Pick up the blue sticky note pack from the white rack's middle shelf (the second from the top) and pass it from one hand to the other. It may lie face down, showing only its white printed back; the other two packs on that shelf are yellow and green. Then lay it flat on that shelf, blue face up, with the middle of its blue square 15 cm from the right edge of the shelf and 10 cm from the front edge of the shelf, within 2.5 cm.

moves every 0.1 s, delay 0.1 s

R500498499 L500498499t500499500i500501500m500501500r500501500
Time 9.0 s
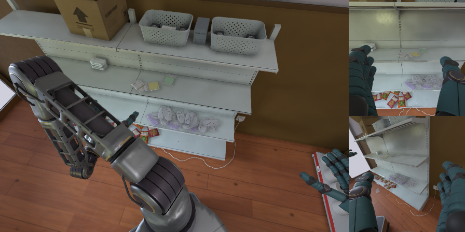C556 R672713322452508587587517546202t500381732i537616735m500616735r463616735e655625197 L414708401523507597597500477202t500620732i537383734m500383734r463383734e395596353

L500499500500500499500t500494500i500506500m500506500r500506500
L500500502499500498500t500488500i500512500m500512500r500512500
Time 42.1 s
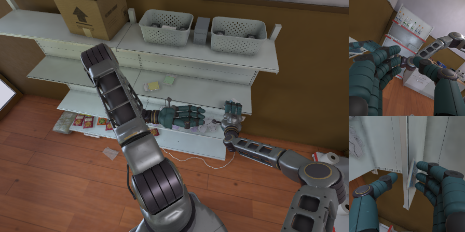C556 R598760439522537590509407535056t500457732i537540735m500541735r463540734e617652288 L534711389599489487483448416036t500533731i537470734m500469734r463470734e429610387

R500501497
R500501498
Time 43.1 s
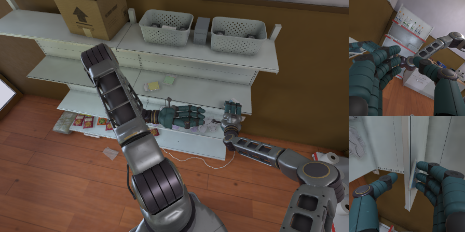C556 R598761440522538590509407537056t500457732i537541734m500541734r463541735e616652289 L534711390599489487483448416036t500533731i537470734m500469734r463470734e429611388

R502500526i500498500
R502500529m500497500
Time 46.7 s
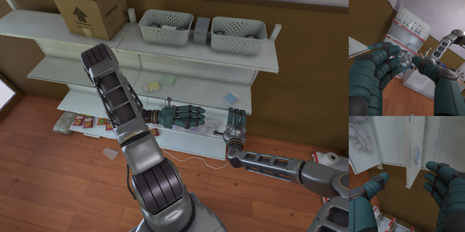C556 R595751413522539590509408537109t500430732i537568734m500568734r463568735e629639276 L534711390599489487483448416036t500533731i537470734m500469734r463470734e429611387

hold
hold
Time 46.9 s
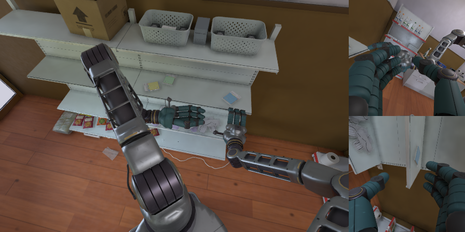C556 R595751413522539590509408537109t500430732i537568734m500568734r463568735e629639276 L534711390599489487483448416036t500533731i537470734m500469734r463470734e429611388

done
